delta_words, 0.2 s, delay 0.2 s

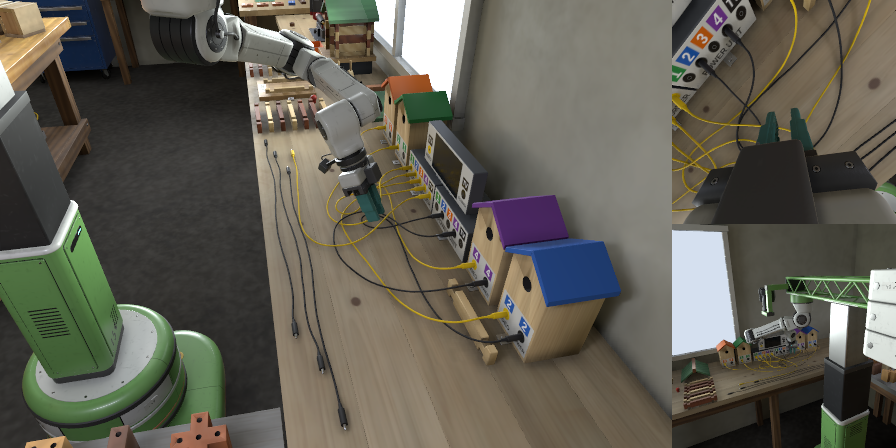R 86 612 868, 39 90 -18, -42 0 -91, 21. Base. Camera 712, 0 60 80, 100 0 0

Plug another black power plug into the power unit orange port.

R left 56 down 1 near 85 cw 18 B500500500
